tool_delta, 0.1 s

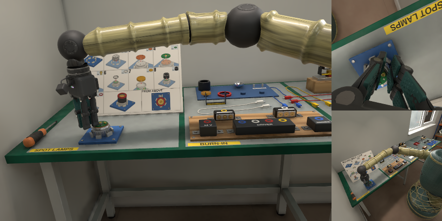R -265 303 753, 0 100 0, -72 0 70, 14. Base. Camera 367, -3 35 93, 100 7 0

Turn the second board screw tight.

R499502500500500508500 B500500500
